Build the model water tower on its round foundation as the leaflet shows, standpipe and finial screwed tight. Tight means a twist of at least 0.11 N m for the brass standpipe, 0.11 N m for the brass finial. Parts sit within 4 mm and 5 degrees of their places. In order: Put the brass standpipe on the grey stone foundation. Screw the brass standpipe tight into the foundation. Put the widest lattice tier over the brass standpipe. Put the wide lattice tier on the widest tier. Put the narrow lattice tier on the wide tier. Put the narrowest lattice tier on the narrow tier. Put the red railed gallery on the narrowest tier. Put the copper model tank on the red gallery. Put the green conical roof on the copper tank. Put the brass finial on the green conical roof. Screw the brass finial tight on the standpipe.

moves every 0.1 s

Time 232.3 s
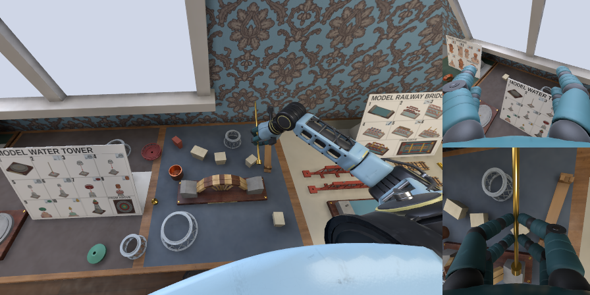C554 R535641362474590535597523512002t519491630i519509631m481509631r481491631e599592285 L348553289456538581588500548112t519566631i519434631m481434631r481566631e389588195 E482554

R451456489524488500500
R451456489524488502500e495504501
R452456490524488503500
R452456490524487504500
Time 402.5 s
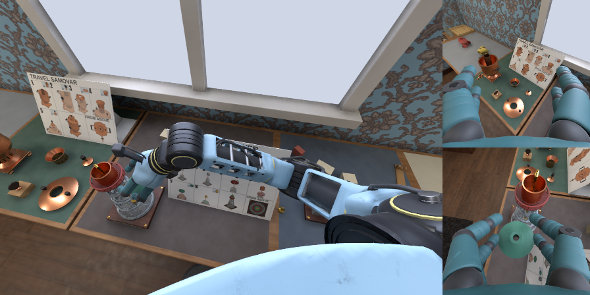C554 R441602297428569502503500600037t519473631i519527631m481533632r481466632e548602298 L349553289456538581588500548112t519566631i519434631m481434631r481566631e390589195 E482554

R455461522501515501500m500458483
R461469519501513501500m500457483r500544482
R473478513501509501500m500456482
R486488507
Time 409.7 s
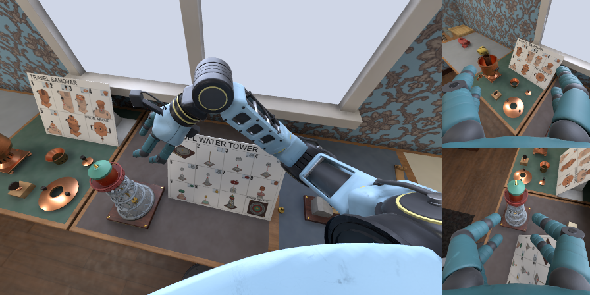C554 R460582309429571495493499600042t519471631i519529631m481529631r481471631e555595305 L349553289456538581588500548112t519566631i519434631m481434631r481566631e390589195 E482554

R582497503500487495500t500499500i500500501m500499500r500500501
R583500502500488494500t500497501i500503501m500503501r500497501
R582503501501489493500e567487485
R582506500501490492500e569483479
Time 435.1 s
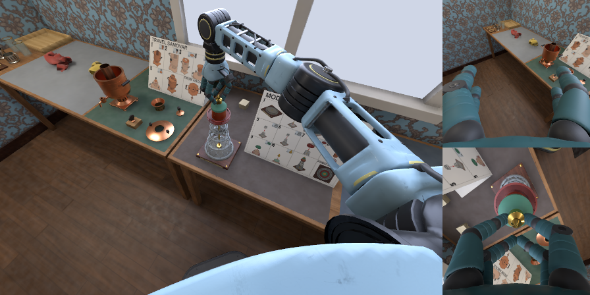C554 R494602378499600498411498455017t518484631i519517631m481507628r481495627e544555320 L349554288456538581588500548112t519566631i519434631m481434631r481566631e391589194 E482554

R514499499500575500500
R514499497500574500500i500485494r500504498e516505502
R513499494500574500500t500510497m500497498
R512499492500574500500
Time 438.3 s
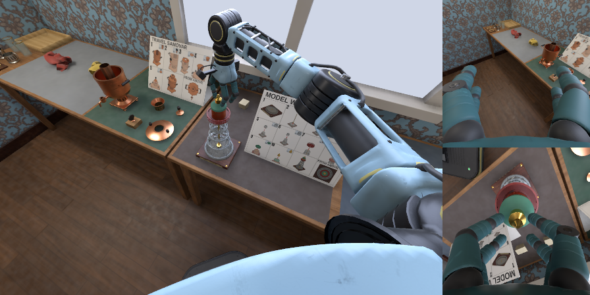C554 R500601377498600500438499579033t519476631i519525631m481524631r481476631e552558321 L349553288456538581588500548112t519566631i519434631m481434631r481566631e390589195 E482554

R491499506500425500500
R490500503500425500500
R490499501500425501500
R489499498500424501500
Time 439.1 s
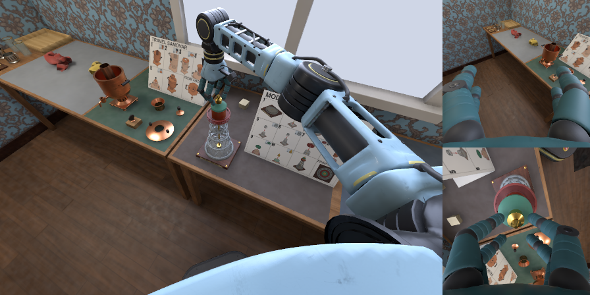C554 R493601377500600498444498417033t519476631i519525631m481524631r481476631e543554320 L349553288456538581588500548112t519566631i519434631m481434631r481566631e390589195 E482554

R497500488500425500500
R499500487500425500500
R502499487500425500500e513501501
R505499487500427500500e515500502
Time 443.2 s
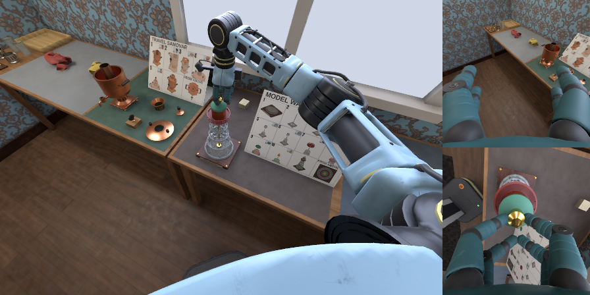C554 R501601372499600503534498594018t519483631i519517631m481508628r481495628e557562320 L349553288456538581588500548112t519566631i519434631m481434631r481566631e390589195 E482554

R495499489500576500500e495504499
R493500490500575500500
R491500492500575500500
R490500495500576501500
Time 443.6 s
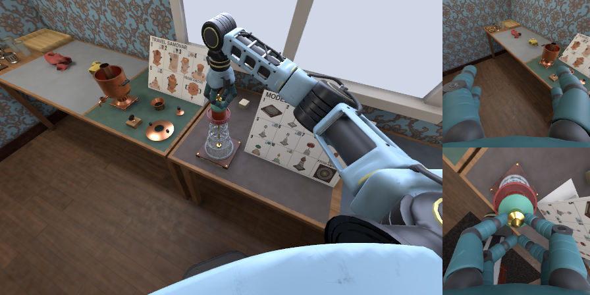C554 R498601370501600502594498534018t519483631i519517631m481508628r481495628e555564320 L349553288456538581588500548112t519566631i519434631m481434631r481566631e390589195 E482554

R490499498500576501500
R491499500500566500500t500506498i500491497m500498499r500502499
R495500500500542500500t500501500i500499500m500499500r500501500
R500499499500510500500t500498500i500502500m500502500r500498500
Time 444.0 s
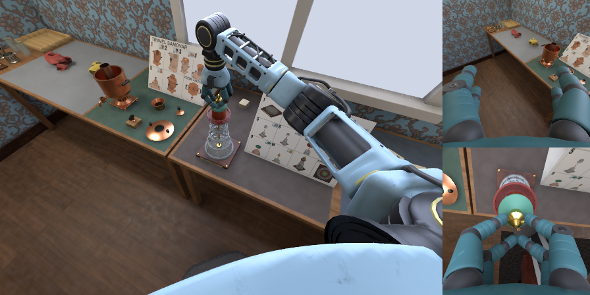C554 R495601370502600500595498467019t518482631i519517631m481509628r481495628e549565319 L349553288456538581588500548112t519566631i519434631m481434631r481566631e390589195 E482554

R506499498500474500500t500496500i500504500m500504500r500496500e508497500
R511499498500447500500t500492500i500508500m500510501r500488501e514496501
R513500499500432500500t500492500m500512502r500485502e516495502
R513500501500426500500t500497500i500504500m500511502r500486502e515496501
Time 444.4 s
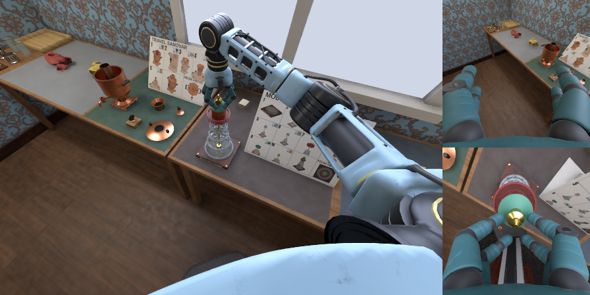C554 R498601370502600502597498525034t519474631i519524632m481518629r481484630e553564320 L349553288456538581588500548112t519566631i519434631m481434631r481566631e390589195 E482554

R512500504500425500500m500508502r500490502e513494501
R511499507500425500500
R509499509500425500500
R507499510500425500500
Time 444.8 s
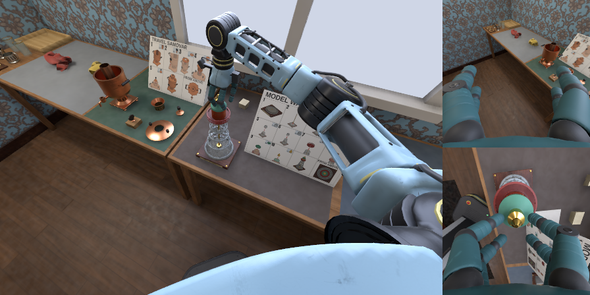C554 R501601372500600502542498591033t519475631i519525631m481523631r481477631e556562320 L349553288456538581588500548112t519566631i519434631m481434631r481566631e390589195 E482554

R505499511500425500500m500501500r500499500
R502499511500425500500
R499500511500425500500
R497500510500425500500e486488501
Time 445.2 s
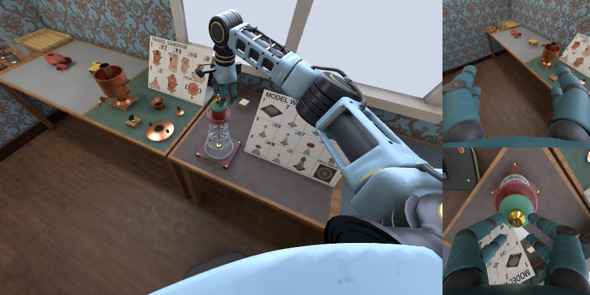C554 R501601376498600501457498590033t519475631i519525631m481524631r481476631e554560320 L349553288456538581588500548112t519566631i519434631m481434631r481566631e390589195 E482554

R494499509501424500500
R492499507501424500500
R490499504501424500500
R490499502500425500500
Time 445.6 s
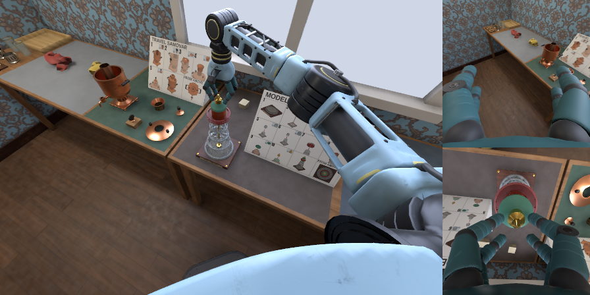C554 R497601379497600500403498523033t519475631i519525631m481524631r481476631e549556320 L349553288456538581588500548112t519566631i519434631m481434631r481566631e390589195 E482554

R490499499500425500500
R490500497500425500500
R490500494501425500500
R492499492501425500500e492495500
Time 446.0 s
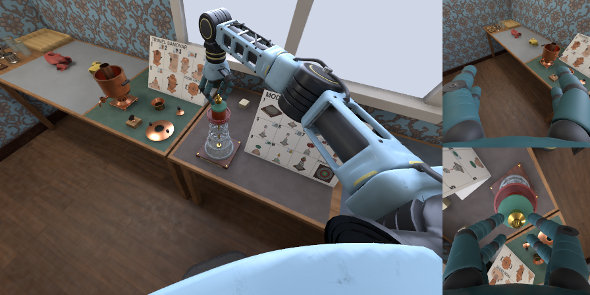C554 R493601378499600498427498432033t519475631i519525631m481524631r481476631e543554320 L349553288456538581588500548112t519566631i519434631m481434631r481566631e390589195 E482554

R493499490501425500500e498496500
R496499489500425500500
R498500487500425500500
R500499487500425500500
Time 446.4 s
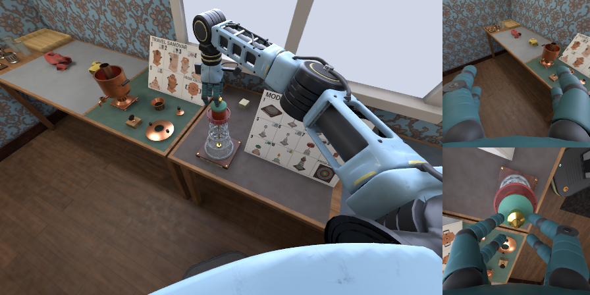C554 R492601374501600498496498400033t519475631i519525631m481524631r481476631e544554320 L349553288456538581588500548112t519566631i519434631m481434631r481566631e390589195 E482554

R503499487500425500500
R505500489500434500500
R505500492500456500500
hold
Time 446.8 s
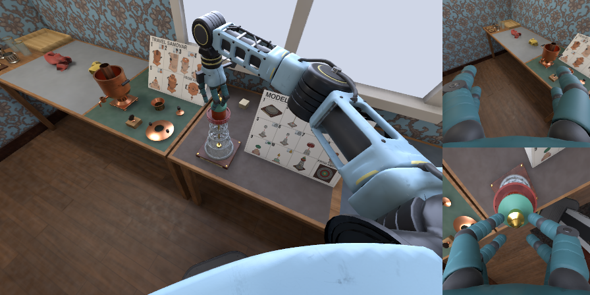C554 R493601371502600499560498420033t519475631i519525631m481524631r481476631e548555321 L349553288456538581588500548112t519566631i519434631m481434631r481566631e390589195 E482554

hold
hold
hold
Rt500504500i500495500m500497500r500504500
Rt500510500i500494500m500490500r500505500
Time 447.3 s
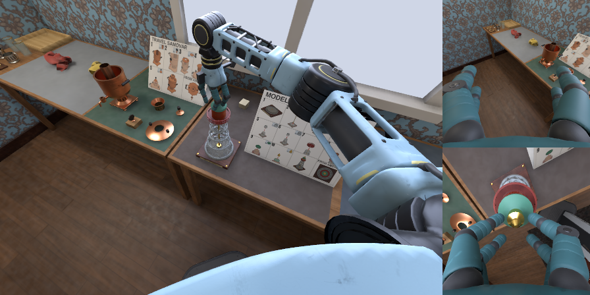C554 R493601371502600499562498422032t519476631i519524631m481524631r481476631e549555321 L349553288456538581588500548112t519566631i519434631m481434631r481566631e390589195 E482554

Rt500505500m500495500
Rt500505500i500494500m500495500r500505500
Rt500500499i500494500m500496500r500505500
Ri500499499r500505500
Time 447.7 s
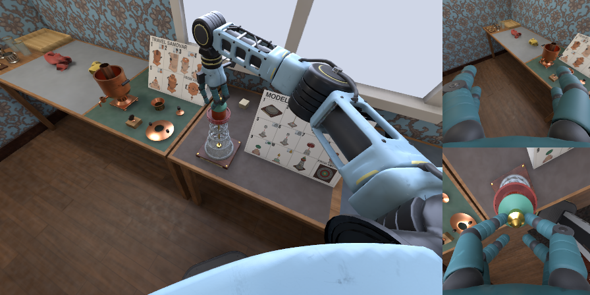C554 R493601371502600499562498422021t519481631i519519632m481517631r481482631e549555320 L349553288456538581588500548112t519566631i519434631m481434631r481566631e390589195 E482554

Rt500508497i500489495m500490496r500509496
Rt500517494i500478490m500480491r500519491
R501499499500502500500t500523490i500469483m500473484r500527484
R500499502500520500500i500470485m500479488r500521489e494497499
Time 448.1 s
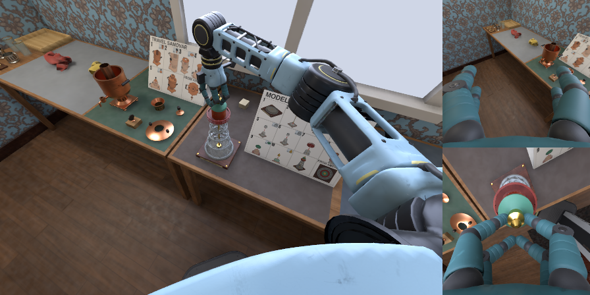C554 R493601371502600499562498421018t519483630i519517631m481505627r481494627e549555320 L349553288456538581588500548112t519566631i519434631m481434631r481566631e390589195 E482554

R499499505500543500500t500520491i500471485m500485491r500516491
R499499509500563500500t500519492i500472486m500486492r500514492
R500499510500572500500t500517493i500473487m500487493r500513493
R502499510501574500500
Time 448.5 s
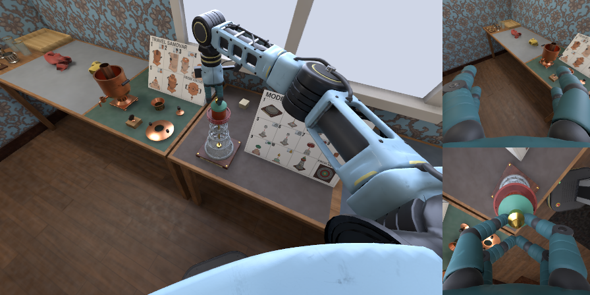C554 R492601374501600498506498400017t518484630i519517631m481505626r481494626e545554320 L349553288456538581588500548112t519566631i519434631m481434631r481566631e390589195 E482554

R505499510501575500500t500516494i500474488m500488494r500512494e490497499
R507499509501575500500e495497499
R510499508500575500500i500475488e497497500
R512499506500575500500m500489494r500511494e502500501
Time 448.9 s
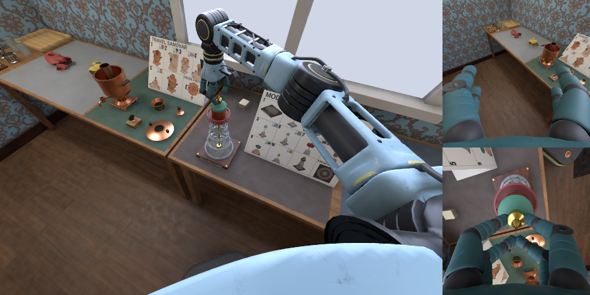C554 R493602378499600498427498432017t518484630i519517631m481505627r481494627e543554320 L349553288456538581588500548112t519566631i519434631m481434631r481566631e390589195 E482554

R513499504500576500500t501515494i500476489r500511495e508501501
R514499501500576500500m500490495r500510495
R514499498500575500500t501514495i500477490
R514499496500575500500t500514495m500491496r500509496
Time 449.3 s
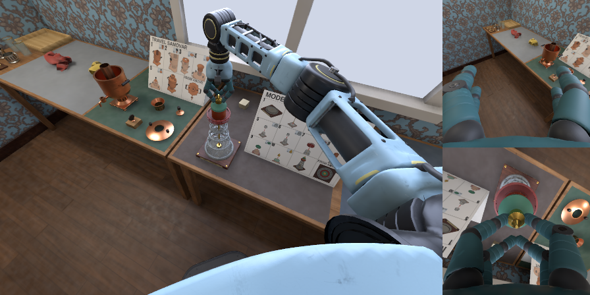C554 R497602379498600499401498514017t519484630i519517631m481505627r481494627e547555320 L349553288456538581588500548112t519566631i519434631m481434631r481566631e390589195 E482554

R513499493500575500500
R511499491500576500500i500478490
R509499489500576500500
R507499488500575501500t500513495i500479491m500493496r500508496e513507500
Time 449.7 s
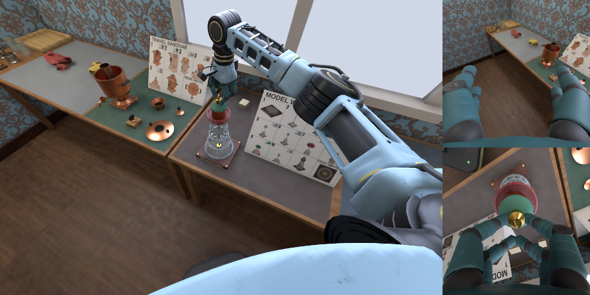C554 R500601377498600501448498585017t518484631i519517631m481505627r481494627e553559320 L349553288456538581588500548112t519566631i519434631m481434631r481566631e390589195 E482554

R505500487500575501500r500507496e512506499
R502499487500575501500t500512496i500480492m500494497r500507497
R499499487500574500500t500510496i500483493m500495497r500506497
R499499491499555500500t500504499i500493498m500498499r500502499
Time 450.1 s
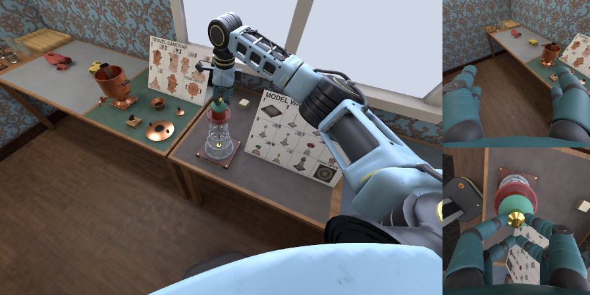C554 R501602373500600503532498595017t518483631i519517631m481505627r481493627e557562320 L349553288456538581588500548112t519566631i519434631m481434631r481566631e390589195 E482554

R500499495499529500500t500499500i500501500m500501500r500499500
R503499500500494500500t500497500i500503500m500502500r500497500
R504500504500466500500t500496500i500505500m500504501r500495501
R505500507500448500500t500493500i500508500m500512502r500489502
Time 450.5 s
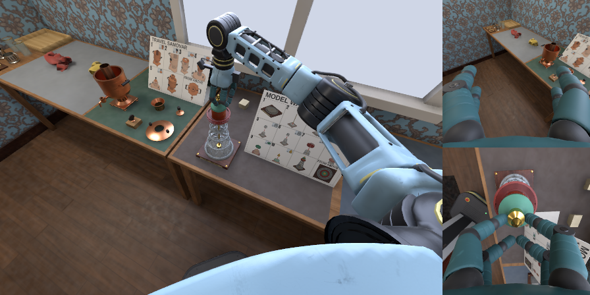C554 R501602372500600502541498591023t518480631i519520631m481508627r481491627e556562320 L349553288456538581588500548112t519566631i519434631m481434631r481566631e390589195 E482554

R503500509500441501500t500501500i500497500m500507504r500495504
R502499507500454501500t500504500r500497503
Rt500505500i500495500
R501499500500490500500t500505500i500495500
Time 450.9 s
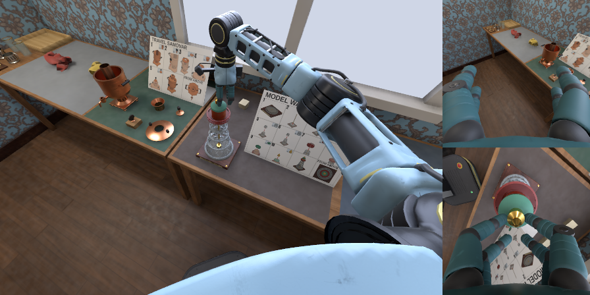C554 R501602375498600501488499599021t518481631i519518631m481515631r481485631e555561320 L349553288456538581588500548112t519566631i519434631m481434631r481566631e390589195 E482554

Rt500502499i500496499m500497499r500503499
Rt500510496i500483493m500484493r500515493
Rt500516493i500473487m500474487r500525487
hold
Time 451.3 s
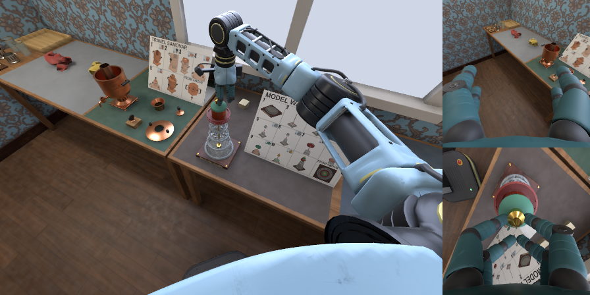C554 R501602375499600501485499599017t518483630i519516631m481506628r481494627e555560320 L349553288456538581588500548112t519566631i519434631m481434631r481566631e390589195 E482554

Ri500476489m500485492r500515493
Rt500514495i500478490m500486493r500514494
Rt500513495i500479490m500488493r500512494
Ri500480491m500488494r500512494
Rt500512496i500481492m500489495r500510495
Rt500511496m500490495
Ri500482492r500509495
Rt500510496i500483493m500491495r500508496
hold
Rt500510497m500491496
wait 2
Rt500515494i500477489m500485491r500514492
Rt500521490i500468482m500477484r500523485
R501499498500503500500
R501499497500510500500t500521490i500467481m500476485r500523485
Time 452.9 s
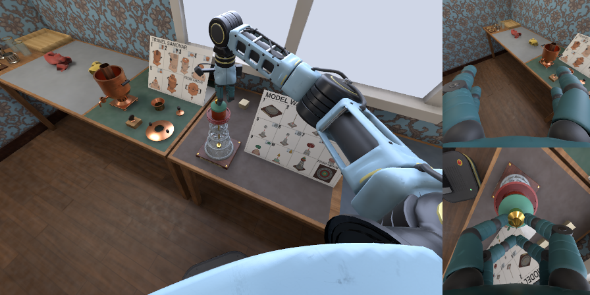C554 R501602375499600501486499599016t518484630i519516631m481505628r481495628e555560320 L349553288456538581588500548112t519566631i519434631m481434631r481566631e390589194 E482554

R501498495500518500500t500522490i500466480m500476484r500524484e503499499
R501498494501523500500
R501499494501525500500
R501499495500525501500
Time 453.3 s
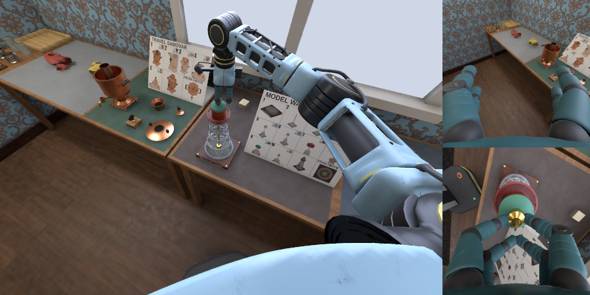C554 R501602373499600502510498600016t518484630i519516631m481505628r481495628e556561320 L349553288456538581588500548112t519566631i519434631m481434631r481566631e390589194 E482554

R500499495500525501500
R500499495500525501500
R500499495500525500500
R500499495500525500500
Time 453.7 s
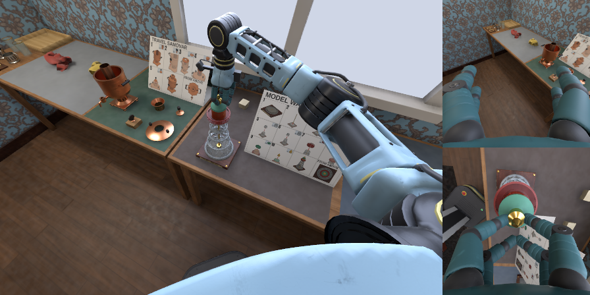C554 R501602372500600502538498592016t518484630i519516631m481505628r481495628e557562320 L349553288456538581588500548112t519566631i519434631m481434631r481566631e390589195 E482554

R499499495500525500500
R499499495500525501500
R499499496500525501500
R499499496500525500500
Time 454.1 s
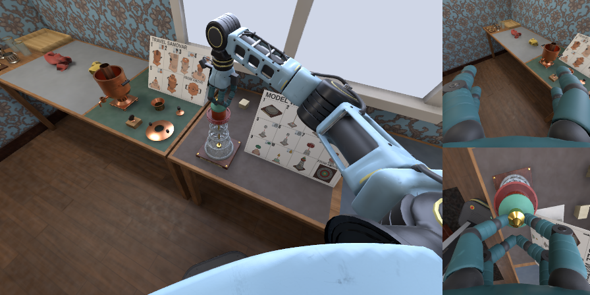C554 R500602371500600502564498577016t518484630i519516631m481505628r481495628e556563320 L349553288456538581588500548112t519566631i519434631m481434631r481566631e390589195 E482554

R498499496500525500500t501521491r500523485
R498499496500525500500e497499500
R498498497500523500500
R499498497500518500500
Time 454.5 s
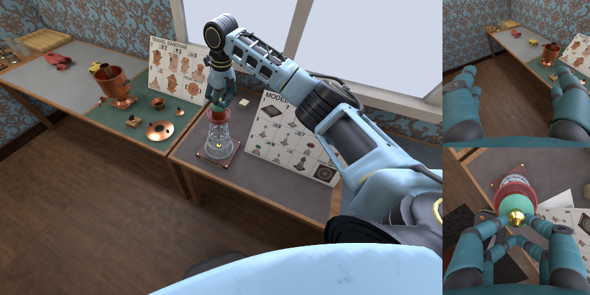C554 R499602370501600502583498556016t517484630i519516631m481505628r481495628e555563320 L349553288456538581588500548112t519566631i519434631m481434631r481566631e390589195 E482554

R499499498500514500500t501520490i499467481m500477485
R500499498501511501500
R502499499500497500500
hold
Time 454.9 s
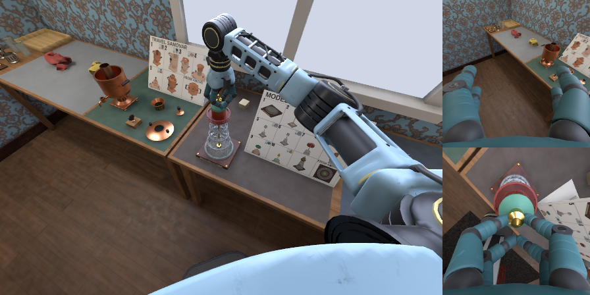C554 R499602370501600502589498546016t517484630i519516631m481505628r481495628e555564320 L349553288456538581588500548112t519566631i519434631m481434631r481566631e390589195 E482554

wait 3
Rt501511496i499480492m500487493r500513493
Rt500501500i500498500m500499500r500501500
Rt500498500i500502500m500502500r500498500
Rt500496500i500504500m500504500r500496500
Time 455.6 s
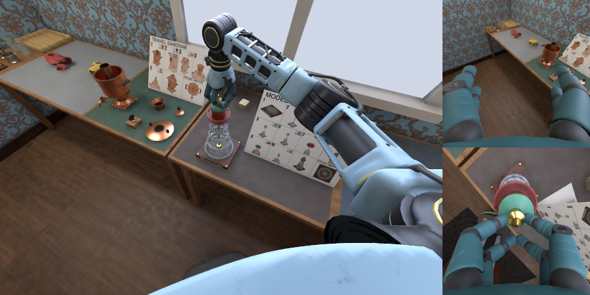C554 R499601370501600502586498551019t518483630i519518631m481507629r481493628e555563320 L349553288456538581588500548112t519566631i519434631m481434631r481566631e390589195 E482554

Rt500492500i500507500m500512501r500488501
Rt500491500i500508499m500514502r500486502
Rt500496500i500505499m500513502r500487502
Ri500502500m500509502r500491502
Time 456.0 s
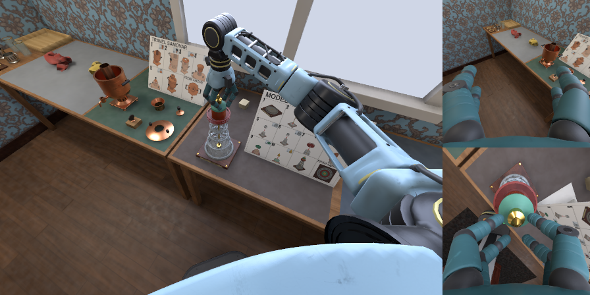C554 R499601370501600502586498551034t518474630i519525631m481519630r481481630e555563320 L349553288456538581588500548112t519566631i519434631m481434631r481566631e390589195 E482554

Rt501501501
Rr500497501
Rm500502500
hold
Rr500499500
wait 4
R502500499
hold
hold
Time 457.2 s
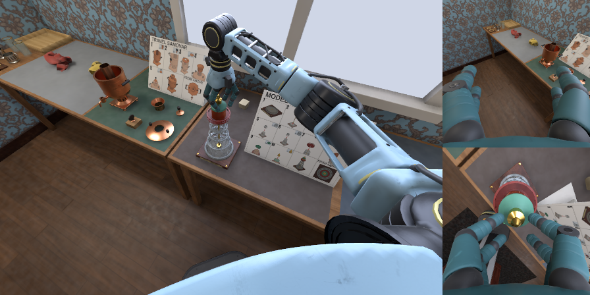C554 R499602370501600502586498551033t519475631i519525631m481524631r481476631e555564320 L349553288456538581588500548112t519566631i519434631m481434631r481566631e390589195 E482554

R502492499t500490500i500510500m500511500r500489500
R502483499t500482500i500518500m500519500r500481500
R504473497
R508468494e508479503
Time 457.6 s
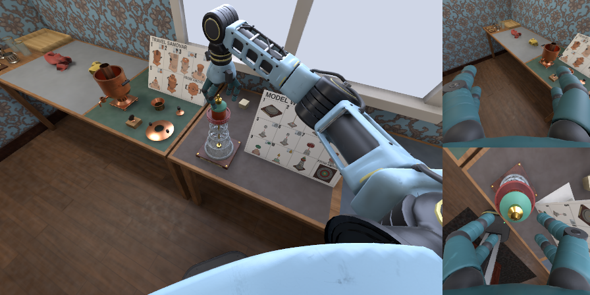C554 R499596370501600502586498551064t519459632i519540631m481540631r481460631e555562320 L349553288456538581588500548112t519566631i519434631m481434631r481566631e390589195 E482554

R517471487e522479502
R526479480e536482499
R533488475e545486495
R536492474e547485492
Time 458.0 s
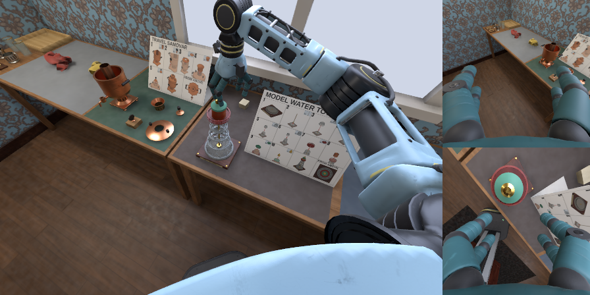C554 R507589364501600503586498551069t519457631i519543631m481543631r481457631e565556320 L349553288456538581588500548112t519566631i519434631m481434631r481566631e390589195 E482554

R536494473e545490489
R534495473e540493488
R530495476e534494488
R524496481e528492489
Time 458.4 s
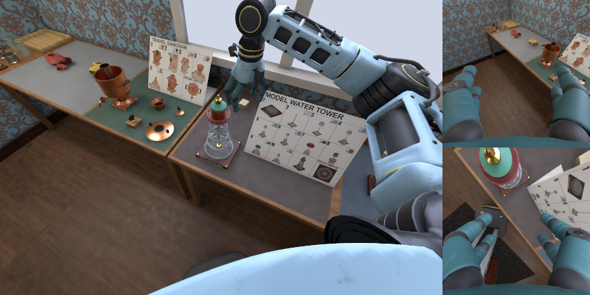C554 R518587355501600503586498551069t519457631i519543631m481543631r481457631e580553317 L349553288456538581588500548112t519566631i519434631m481434631r481566631e390589195 E482554

R516498487
hold
hold
hold
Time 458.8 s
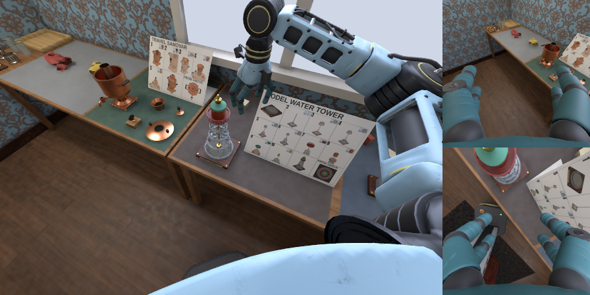C554 R521587353501600502586498551069t519457631i519543631m481543631r481457631e584551315 L349553289456538581588500548112t519566631i519434631m481434631r481566631e390589195 E482554

hold
hold
hold
hold
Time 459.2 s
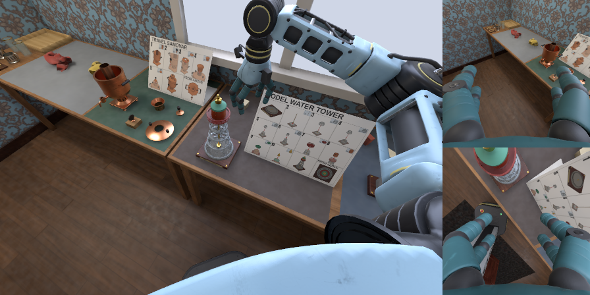C554 R521587353501600502586498551069t519457631i519543631m481543631r481457631e584551315 L349553288456538581588500548112t519566631i519434631m481434631r481566631e390589195 E482554

hold
hold
hold
hold
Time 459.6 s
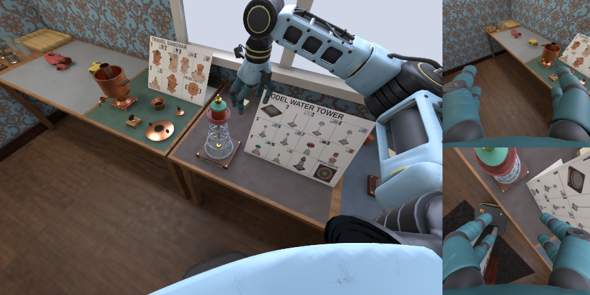C554 R521587353501600501586498551069t519457631i519543631m481543631r481457631e584551315 L349553288456538581588500548112t519566631i519434631m481434631r481566631e390589195 E482554

done
